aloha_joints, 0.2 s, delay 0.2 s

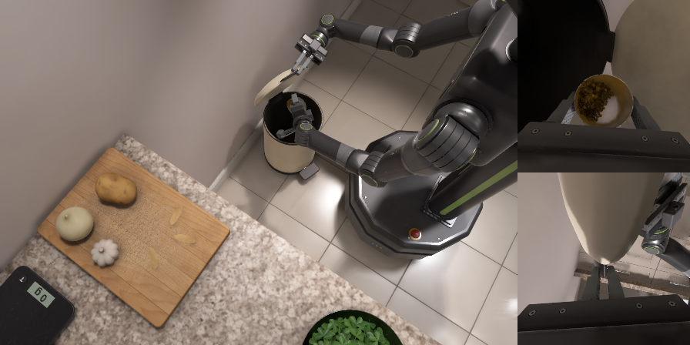R joints 37 1 43 89 -81 61, 594 19 601, 1 99 -11, -95 -3 -32, 11. L joints 13 -4 61 60 -44 22, 561 45 421, 54 -67 -50, 52 -20 83, 78. Torso joints 468. Camera 202 768 1784, 22 -28 -93, -82 -57 -3
[0.220, -0.064, 1.060, 1.055, -0.767, 0.392, 0.71, 0.646, 0.021, 0.758, 1.550, -1.422, 1.063, 0.10, 0.468]

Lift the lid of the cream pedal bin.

[0.238, -0.040, 0.919, 1.477, -0.763, 0.234, 0.65, 0.650, 0.021, 0.749, 1.545, -1.421, 1.056, 0.08, 0.468]
